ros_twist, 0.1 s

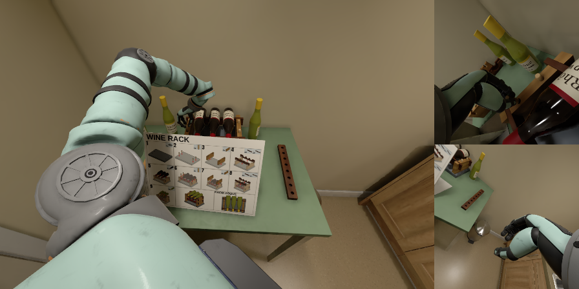R 345 -256 351, 0 0 -100, 92 38 0, 26, tips 12 20 105, 20 59 105, 6 59 105. L 407 564 145, -5 -3 -100, 63 -78 0, 2, tips 13 -31 104, 19 -43 105, 4 -48 105. Base. Head 42 46. Camera 65 54 640, 50 46 -73, 67 -75 -2

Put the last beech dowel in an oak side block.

right_twist: {linear: {x: 0.000, y: 0.000, z: 0.000}, angular: {x: 0.00, y: 0.00, z: 0.00}}
right_gripper: {position: 0.026}
right_thumb: {thumb_x: 0.000, thumb_y: 0.000, thumb_z: 0.000}
right_index: {index_x: 0.000, index_y: 0.000, index_z: 0.000}
right_middle: {middle_x: 0.000, middle_y: 0.000, middle_z: 0.000}
left_twist: {linear: {x: -0.002, y: 0.004, z: -0.012}, angular: {x: -0.01, y: -0.06, z: 0.00}}
left_gripper: {position: 0.000}
left_thumb: {thumb_x: 0.000, thumb_y: 0.000, thumb_z: 0.000}
left_index: {index_x: 0.000, index_y: 0.000, index_z: 0.000}
left_middle: {middle_x: 0.000, middle_y: 0.000, middle_z: 0.000}
cmd_vel: {linear: {x: 0.000, y: 0.000}, angular: {z: 0.00}}
head: {pan: 0.00, tilt: 0.00}
